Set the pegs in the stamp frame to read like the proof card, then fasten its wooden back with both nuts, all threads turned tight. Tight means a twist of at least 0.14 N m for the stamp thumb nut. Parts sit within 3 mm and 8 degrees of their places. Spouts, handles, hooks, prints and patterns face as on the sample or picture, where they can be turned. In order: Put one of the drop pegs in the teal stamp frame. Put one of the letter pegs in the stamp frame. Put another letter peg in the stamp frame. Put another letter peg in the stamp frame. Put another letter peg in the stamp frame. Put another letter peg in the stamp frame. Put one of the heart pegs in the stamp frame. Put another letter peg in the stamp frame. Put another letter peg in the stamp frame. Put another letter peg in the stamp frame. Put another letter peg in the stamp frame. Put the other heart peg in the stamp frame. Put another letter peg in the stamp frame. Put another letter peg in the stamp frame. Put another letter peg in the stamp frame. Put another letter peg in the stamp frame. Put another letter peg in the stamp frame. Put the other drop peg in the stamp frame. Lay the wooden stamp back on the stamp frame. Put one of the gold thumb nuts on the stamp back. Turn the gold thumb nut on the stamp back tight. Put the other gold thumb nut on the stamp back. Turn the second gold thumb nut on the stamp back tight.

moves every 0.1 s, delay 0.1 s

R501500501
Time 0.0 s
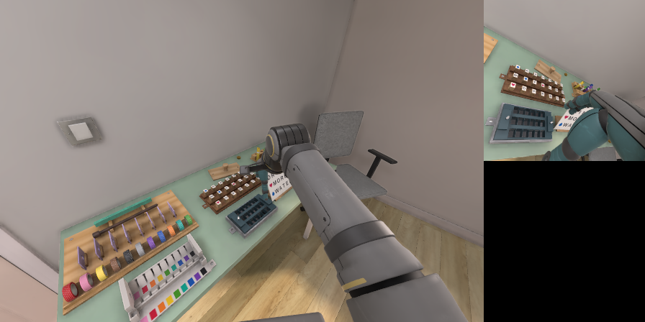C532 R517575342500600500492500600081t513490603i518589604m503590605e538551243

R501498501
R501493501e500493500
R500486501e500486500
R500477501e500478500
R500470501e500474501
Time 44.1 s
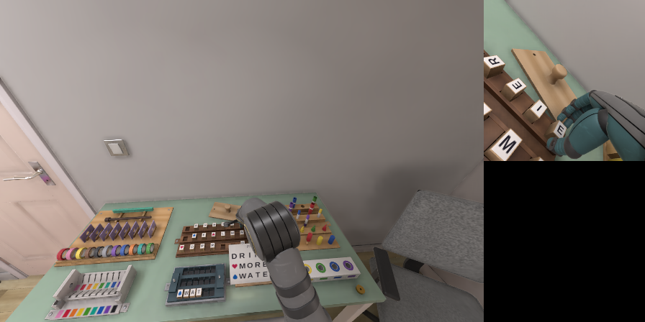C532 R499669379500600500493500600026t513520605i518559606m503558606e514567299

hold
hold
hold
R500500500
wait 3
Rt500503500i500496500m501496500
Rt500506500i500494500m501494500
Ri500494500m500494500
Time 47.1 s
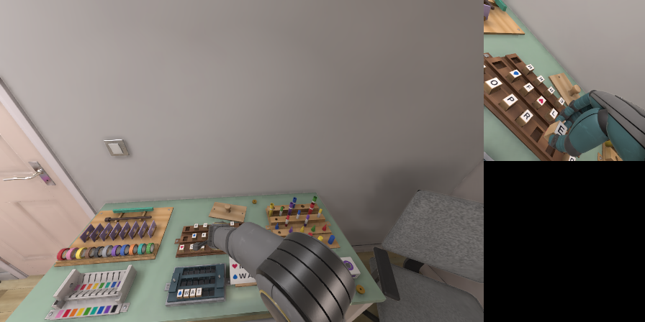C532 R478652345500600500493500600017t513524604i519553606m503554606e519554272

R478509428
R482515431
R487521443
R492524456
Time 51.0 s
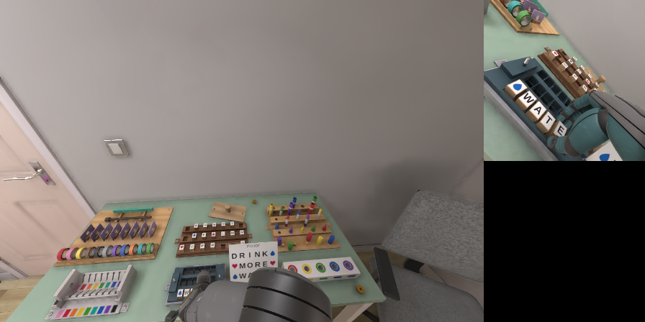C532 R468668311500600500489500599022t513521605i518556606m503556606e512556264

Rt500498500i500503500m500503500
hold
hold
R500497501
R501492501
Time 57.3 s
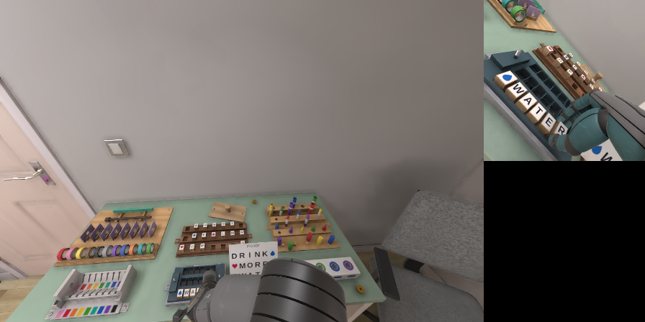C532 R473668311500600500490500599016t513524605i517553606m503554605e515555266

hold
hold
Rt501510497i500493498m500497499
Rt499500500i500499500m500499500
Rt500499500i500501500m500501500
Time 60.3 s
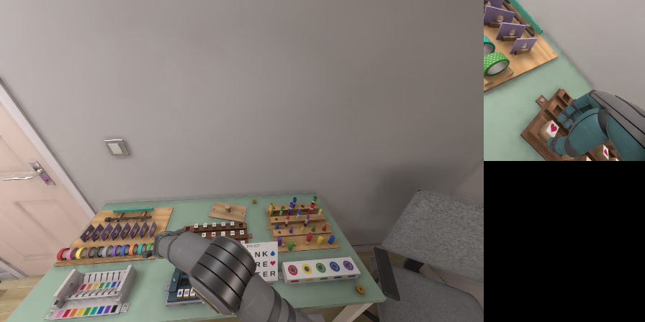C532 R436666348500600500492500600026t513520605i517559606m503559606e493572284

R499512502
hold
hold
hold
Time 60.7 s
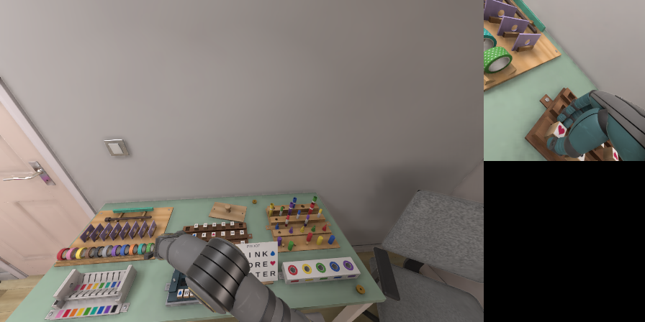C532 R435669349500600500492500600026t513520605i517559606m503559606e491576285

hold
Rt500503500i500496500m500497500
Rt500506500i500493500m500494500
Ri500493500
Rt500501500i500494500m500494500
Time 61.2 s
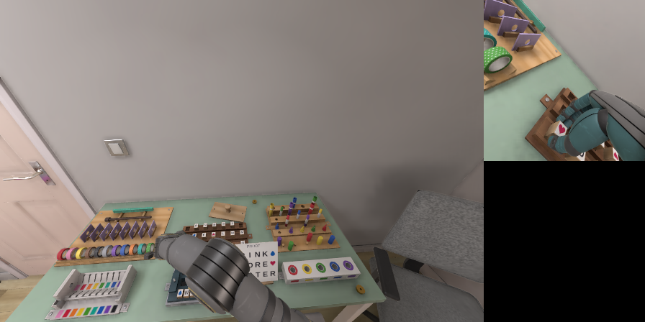C532 R435669349499600500492500600020t513523605i517555606m503555606e491576285

Rt500506498i500495498m500499499
R501500500t501514496i500492497m500497498
Rt502522493i500489495m501496497
Rt502522493i499487496m501494498
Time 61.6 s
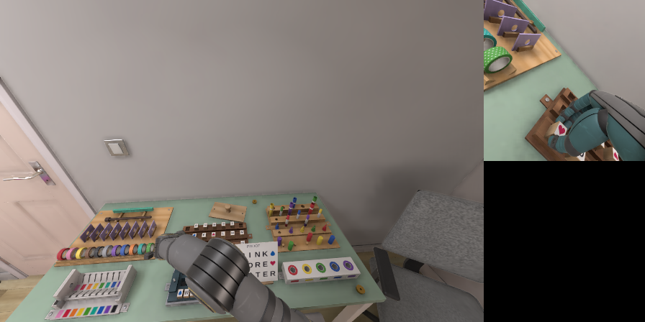C532 R435669349499600500492500600017t513524605i518553606m503554605e491576285

R501499500i499486495
R501495500t502520493
R501489500m500493497
R502480498
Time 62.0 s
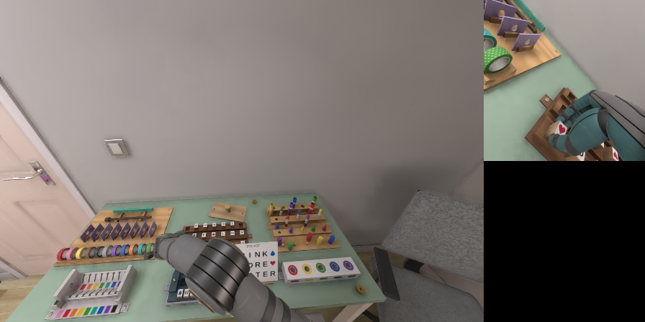C532 R435669349499600500492500600017t513524605i518553606m504554606e491576285

R503473495500500499500
R506474484
R510480471
R516489456
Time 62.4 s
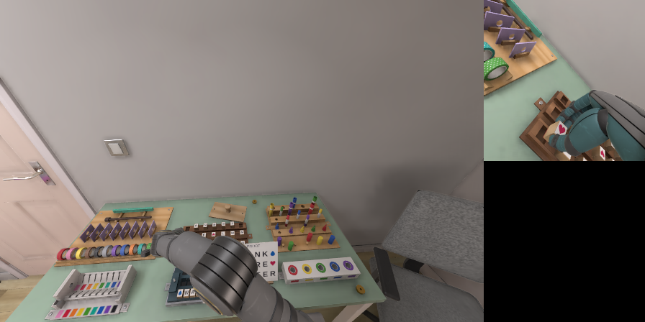C532 R436662346500600500492500600017t513524605i518553606m504554605e494572283

R520494445
R522498440
R521499441
R518502451
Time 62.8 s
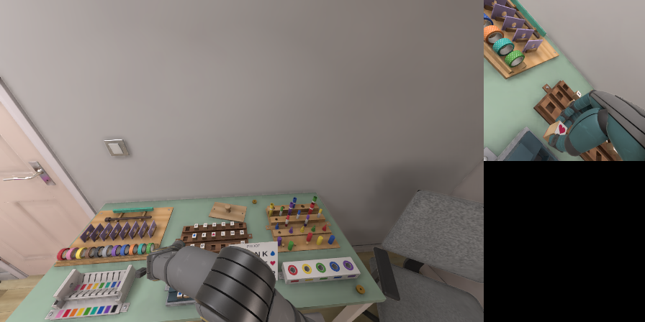C532 R442660330500600500492500600017t513524605i518553606m504554605e499564275

R514505464
R509507478
R505509490
R502507497
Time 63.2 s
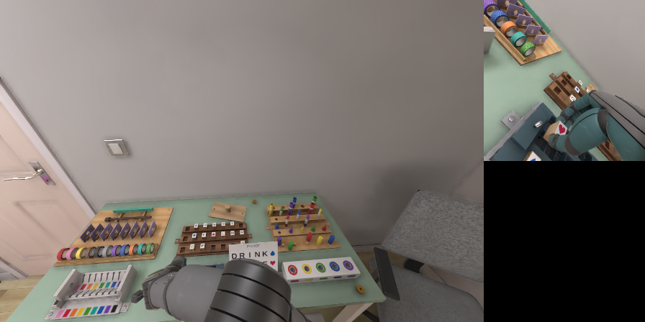C532 R446661318500600500492500600017t513524605i518553606m504554605e503561269

hold
Rt503520493
hold
hold
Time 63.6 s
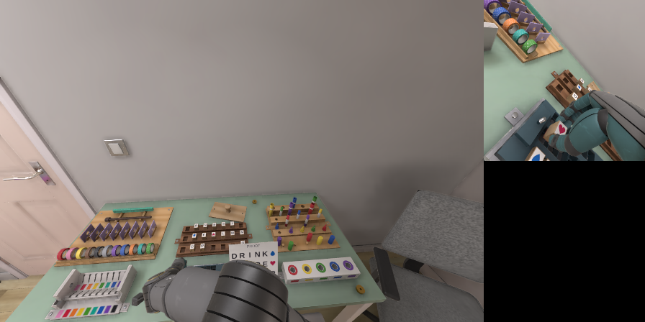C532 R446663318500600500492500600017t513524605i518553606m504554605e502561268

R501502501
R501505501
R501507501
R501507501
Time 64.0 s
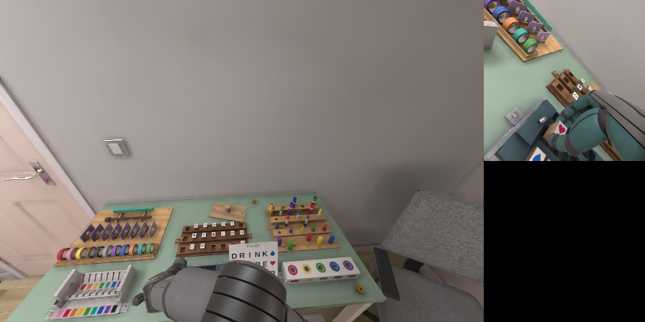C532 R446664318500600500492500600017t513524605i518553606m504554605e502561269

R501506500
R501506500
R501507500
R501508501
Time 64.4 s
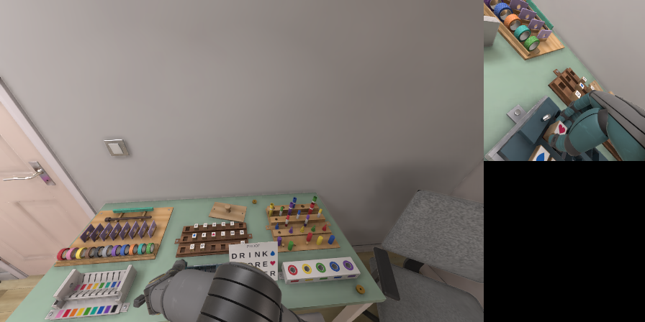C532 R446666318500600500492500600017t513524605i518553606m504554605e500562268

R501507501
R501505501
hold
hold
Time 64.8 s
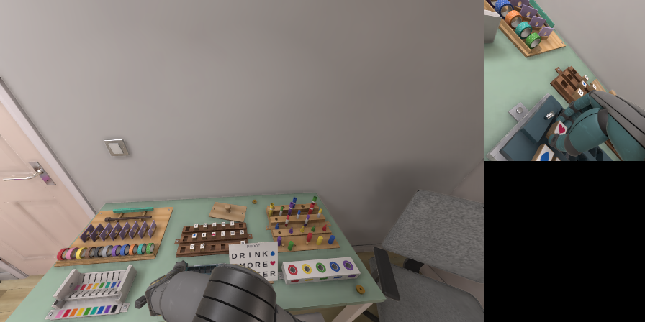C532 R446668318500600500492500600017t513524605i518553606m504554605e499563268

hold
hold
Rt501510497i500493498m500497499
Rt501500500i500499500m500499500
Rt500499500i500501500m500501500
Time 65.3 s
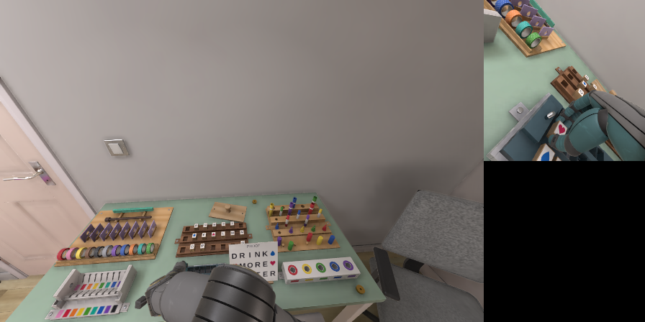C532 R446668318500600500492500600017t513523605i518553606m504554605e499563268

Rt500499500i500502500m500502500
Rt500499500i500502500m500503500
Rt500498500i500503500m500503500
Rt500497500i500504500m500503500
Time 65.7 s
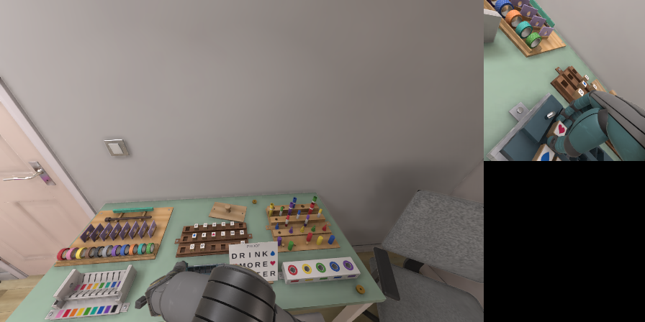C532 R446668318500600500492500600022t513521605i518556606m504556605e499563268

Rt500498500i500504500
hold
hold
R501498500t500498500
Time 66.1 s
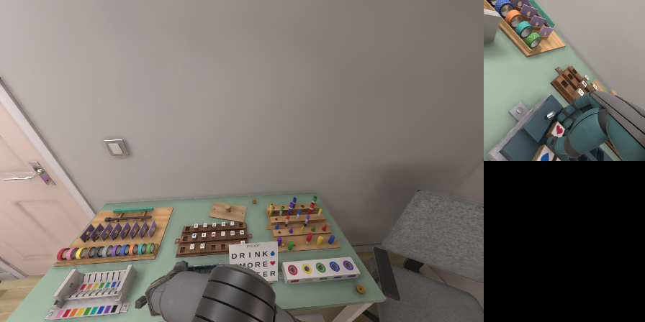C532 R446668318500600500492500600026t513520605i518560606m504559605e499563268

R501493500
R502484502
R505475506t499498500
R513472514t500499500
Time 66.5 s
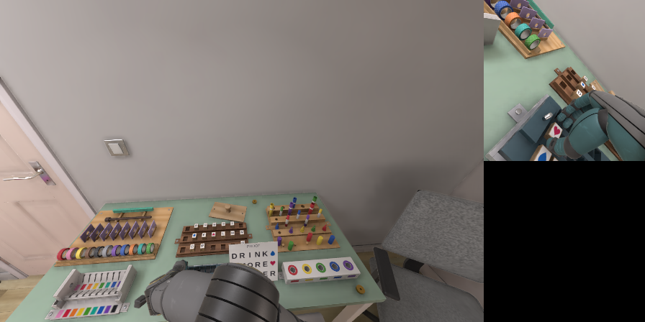C532 R446666318500600500492500600028t513519605i518560606m504559605e500563268

R523477525t500501500i500499500
R533485536t500501500i500499499
R540493545
R545497550
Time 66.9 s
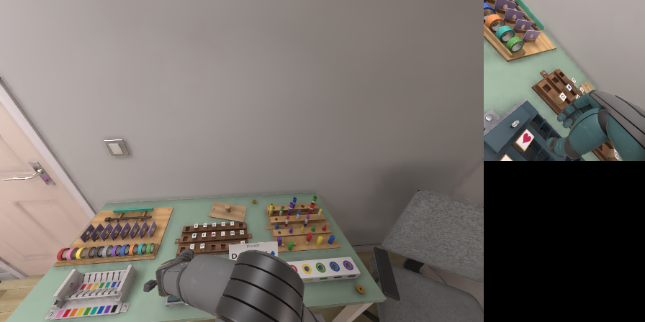C532 R455659327500600500492500600027t513519605i518559605m504559605e508558271

R548499553
R549499553
R549499553
R549500553
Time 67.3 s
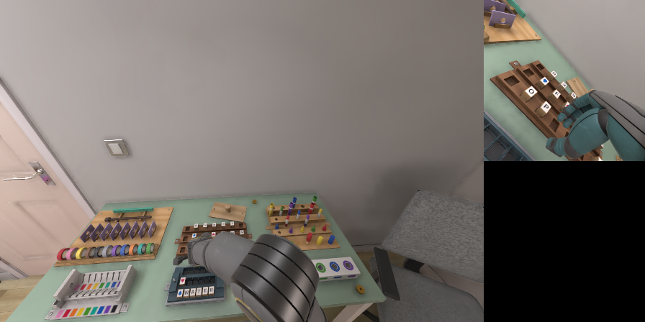C532 R469659344500600500492500600027t513519605i518559605m504559605e512557276

R549502554
R546506550
R541513545
R532519535
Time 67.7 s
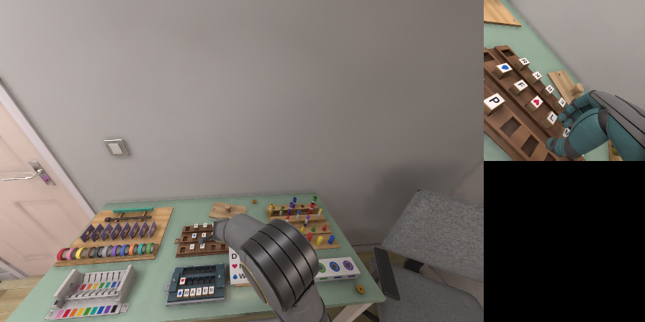C532 R482660358500600500492500600027t513519605i518559605m504559605e513558281

R521524523
R512523513
R505520506
R502513502
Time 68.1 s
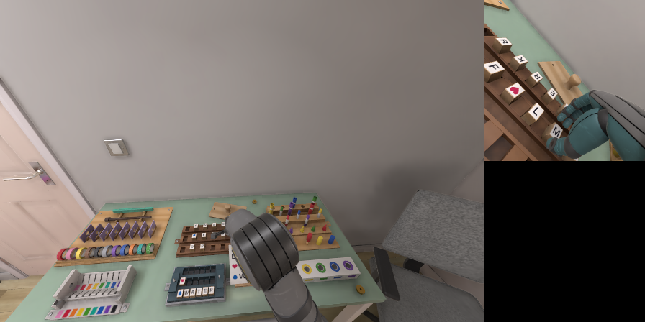C532 R489667365500600500492500600027t513519605i518559605m504559605e509562288

hold
hold
hold
hold
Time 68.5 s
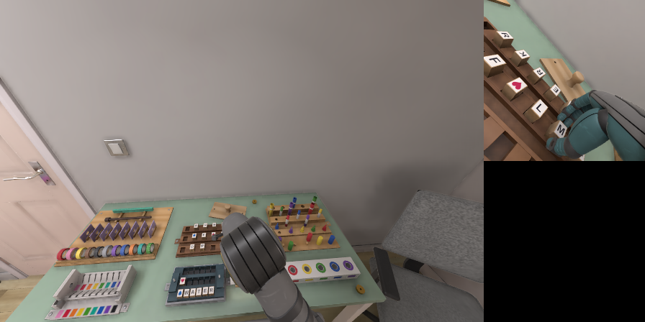C532 R489669366500600500492500600027t513519605i518559605m504559605e505565288

Rt500505500i500496500m500495500
hold
Rt500505500i500496500m500495500
Ri500496500m500494500
Rt499501499i499500500m500499499
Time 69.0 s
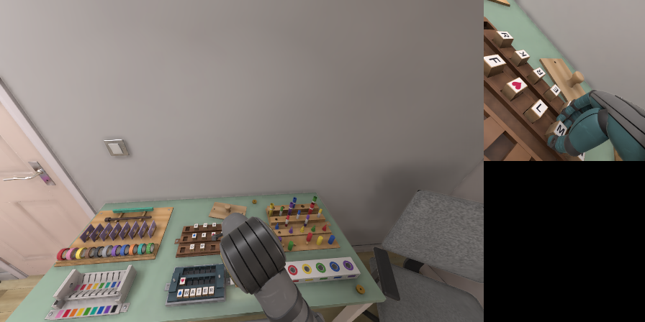C532 R489669366500600500492500600020t513523605i518555605m504555606e505565288

Rt500508498i500496499m500497499
Rt501516495i500492497m500496497
Rt502520493i500489496m500493497
R501497500t501518494
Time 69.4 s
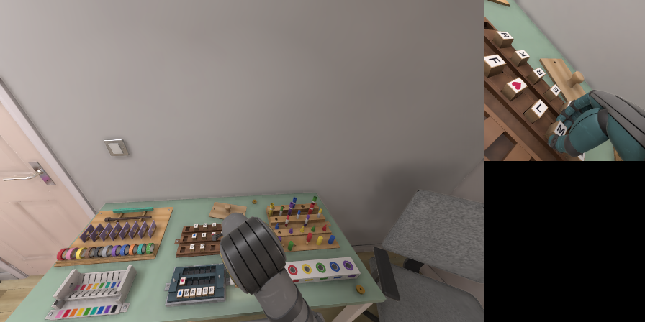C532 R489669366500600500492500600017t513524604i518554605m504554605e505565288

R501492500t501518494
R499483499500500501500
R497474497i499489497
R490472490
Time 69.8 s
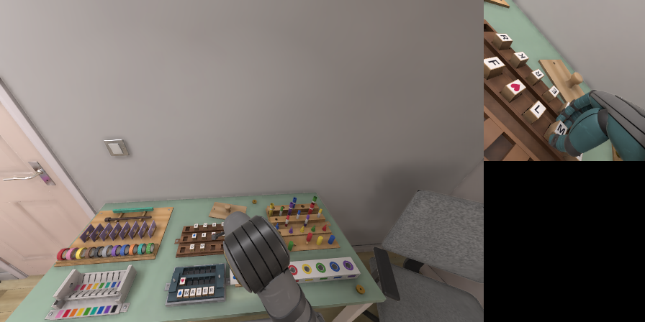C532 R489668366500600500492500600017t513525604i518554605m503554605e507563288

R479478480500500500500
R468487467e504491481
R458494457
R453497450
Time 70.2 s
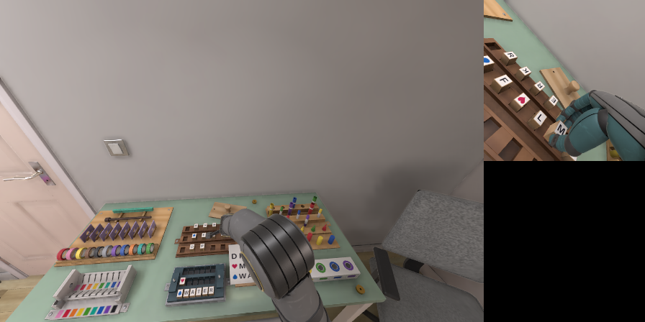C532 R484660361500600500492500600017t513525604i518554605m503554605e513559284

R452499445
R453500443
R455500441
R458500440
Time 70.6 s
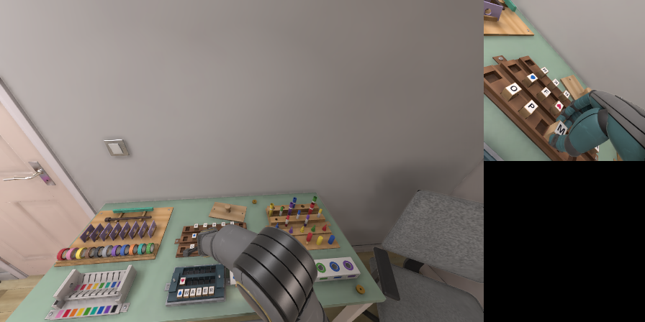C532 R467660342500600500492500600017t513525604i518554605m503554605e510558275

R460499441
R467501447
R474503458
R484506471
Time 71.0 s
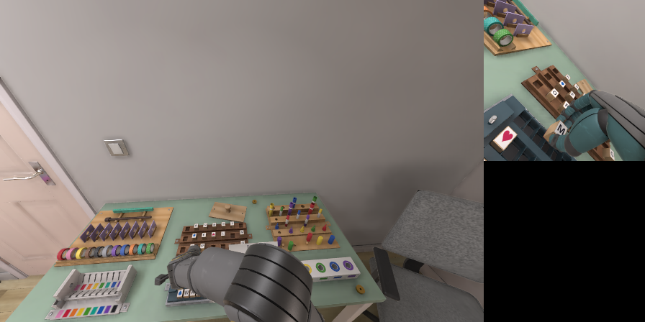C532 R456660326500600500492500600017t513525604i518554605m503554605e509558271

R491508485
R497508493
hold
hold
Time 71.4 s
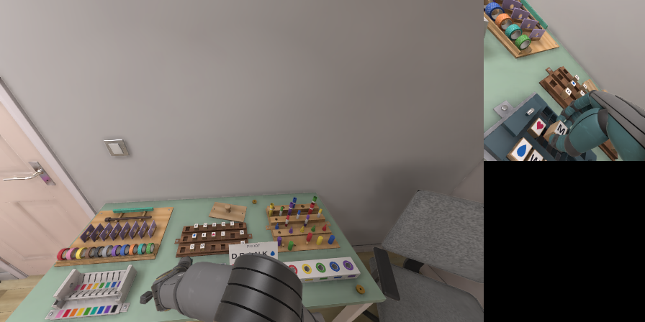C532 R451662318500600500492500600017t513525604i518554605m503554605e506559269

R501501501
hold
hold
R501503501500497500500
R502505501500495500500
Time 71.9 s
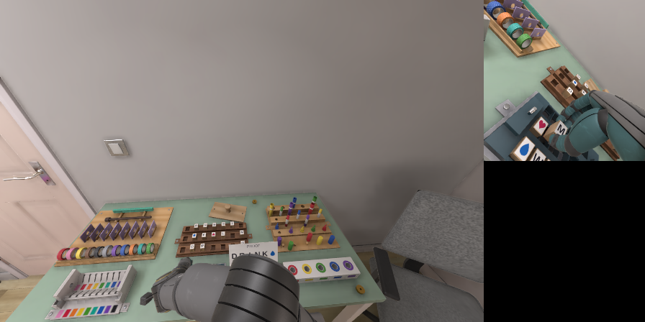C532 R451663318500600500492500600017t513525604i518554605m503554605e506559269

R502507501500495500500
R502507501
R501506501
R501506501
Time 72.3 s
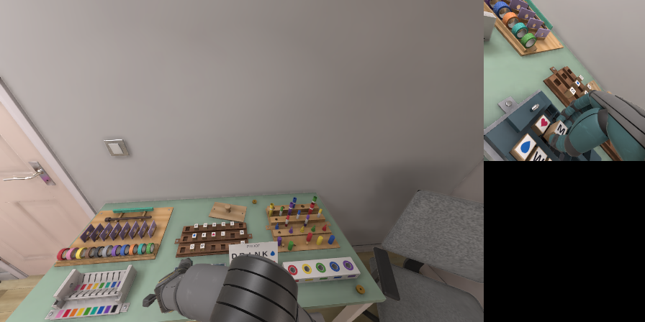C532 R451665318500600500488500599017t513525604i518554605m503554605e505560269

R500506501
R501507500
R501507501
R501506501
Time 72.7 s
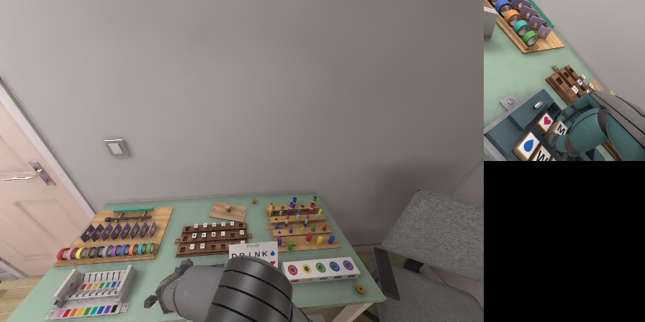C532 R451667318500600500488500599017t513525604i518554605m503554605e503560269

hold
hold
hold
R501500501
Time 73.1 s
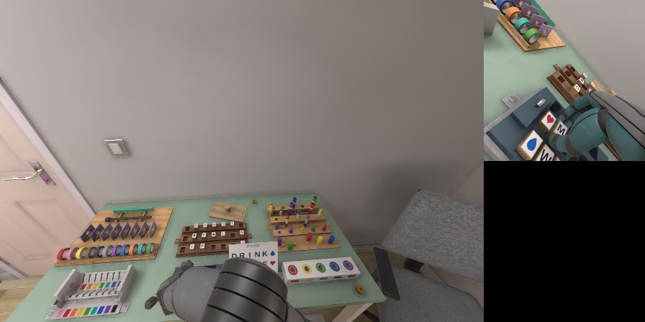C532 R451668318500600500488500599017t513525604i518554605m503554605e502561269

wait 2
Rt501509498i500494498m500497499
Rt501500500i500499500m500499500
Rt500499500i500501500m500501500
Rt500499500i500502500m500502500
Rt500499500i500503500m500503500
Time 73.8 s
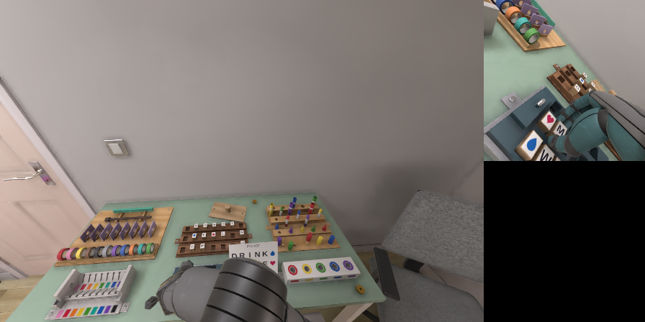C532 R451669318500600500488500599020t513522605i518555605m503555605e502561269

Rt500498500i500503500m500503500
hold
Rm500502500
hold
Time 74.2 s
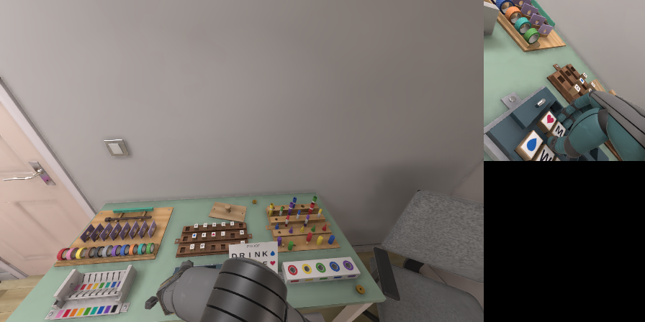C532 R451669318500600500488500599024t513521605i518558605m503558605e502561269

hold
R501497500
R501491500
R501487503
R500484509
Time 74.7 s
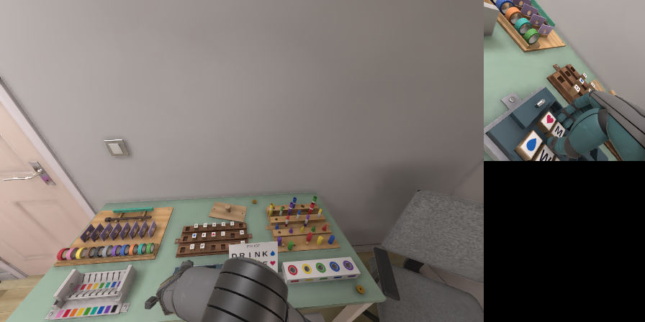C532 R452667318500600500488500599025t513520605i518558605m503559605e503560269

R498487521500501500500
R495491535
R493496550500502500500
R491498561500503500500
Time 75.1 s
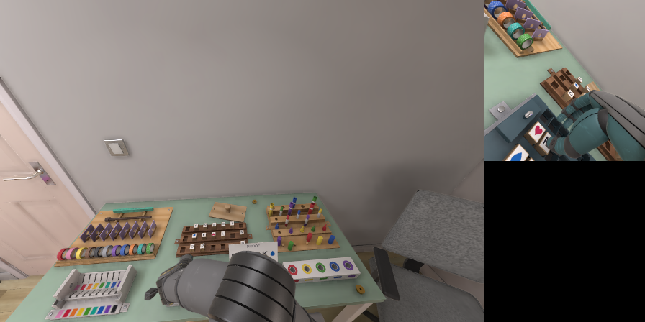C532 R451664323500600500488500599026t513520605i518558605m503559605e504560271

R491500564500503500500
R492501559500503501500
R494505547
R496511531
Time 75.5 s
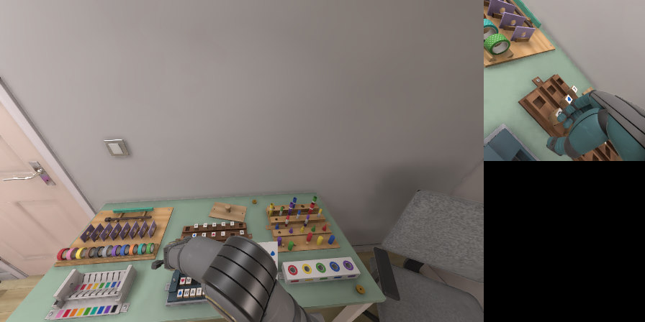C532 R448664342500600500491500600026t513520605i518558605m503559605e500565280

R498515517
R500516508
R501512503
hold
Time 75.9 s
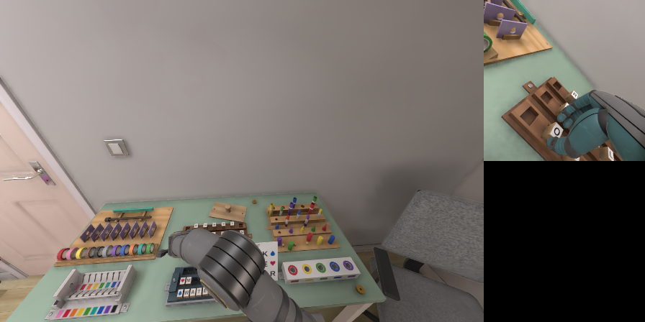C532 R447668350500600500492500600026t513520605i518558605m503559605e497570284

hold
hold
hold
Rt500503500i500497500m500497500
Rt500505500i500495500m500495500
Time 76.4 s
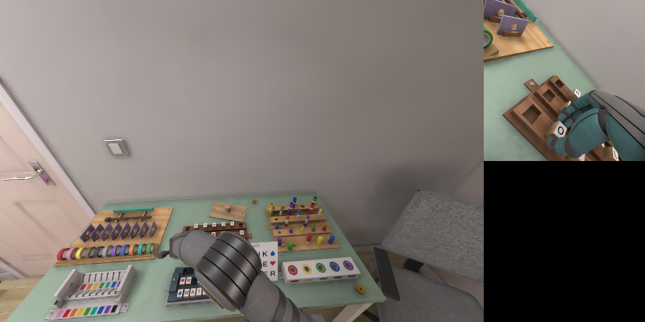C532 R446669350499600500492500600025t513520605i518558605m503559605e496571284

Rt500505500m500495500
Rt500505500i500495500m500494500
Rt500503499i500498499m500499499
Rt500511497i500494498m500497498
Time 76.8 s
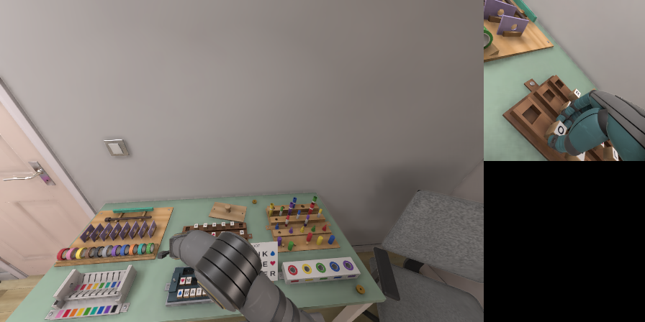C532 R446669350499600500492500600019t513523605i518555606m503555606e496571284

Rt501518494i499490496m501495497
Rt501519493i499488496
Rt502519493m500493497
R501494500t502518494m500493498
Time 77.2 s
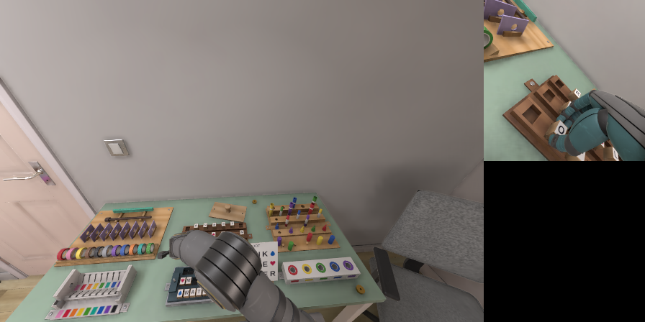C532 R446669350499600500492500600017t513525604i517554605m504554605e496571284

R501488500i500488496
R502479498
R503473494
R506475483
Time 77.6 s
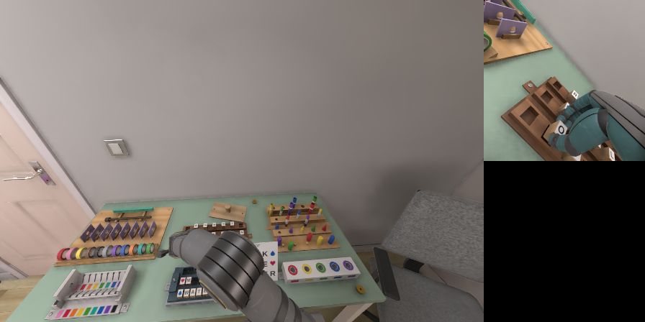C532 R447666350499600500492500600017t513525604i518554605m503554605e498568284

R510481470
R515489455500500499500
R519495444
R521498440
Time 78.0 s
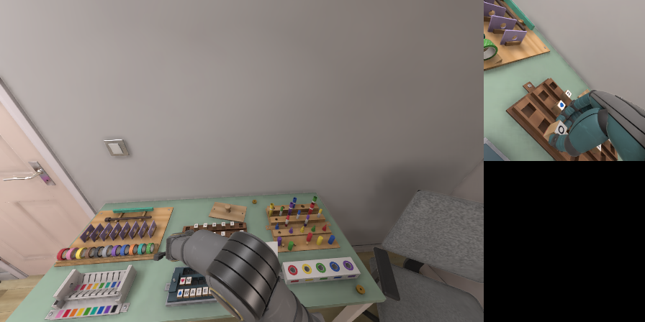C532 R450660340500600500492500600017t513525604i518554605m503554605e504562277

R521500442
R517502453
R513505465
R508508480
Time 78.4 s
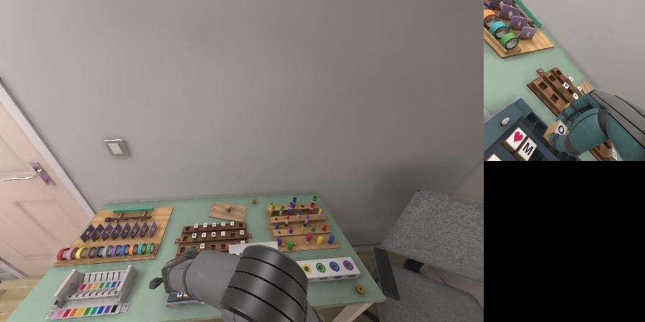C532 R455660323500600501492499600017t513525604i518554605m503554605e509557270

R504509490
R502507497
hold
hold
